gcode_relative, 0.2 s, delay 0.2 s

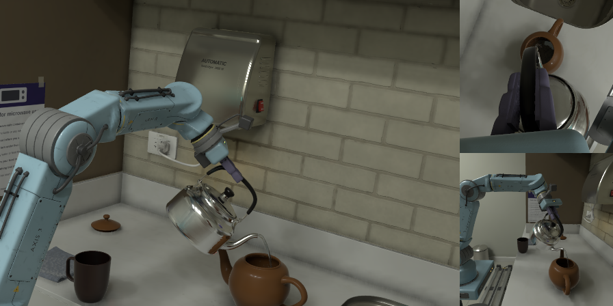R 605 -138 1191, 40 -56 -72, -82 -57 -1, 15. Base. Camera -471 -737 1524, 84 49 -23, 52 -85 10

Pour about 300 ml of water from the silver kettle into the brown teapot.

G91 G1 X-0.1 Y-1.1 Z0.5 A0.0 B0.0 C0.0 S0.0
